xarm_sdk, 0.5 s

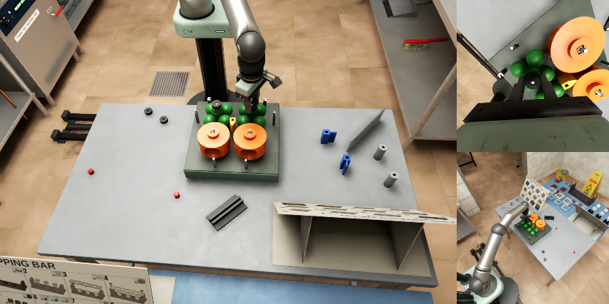R 664 285 160, 0 0 -100, 87 -50 0, 34. Base. Camera 1370 330 912, -56 -11 -82, -10 99 -7
arm.set_servo_cartesian([663.9, 285.3, 159.7, -179.9, 0.1, 60.1])
arm.set_gripper_position(259)
base.move(0.0, 0.0, 0.0)

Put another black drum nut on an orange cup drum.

arm.set_servo_cartesian([661.9, 276.6, 183.6, -179.9, 0.1, 61.1])
arm.set_gripper_position(385)
base.move(0.0, 0.2, 0.0)
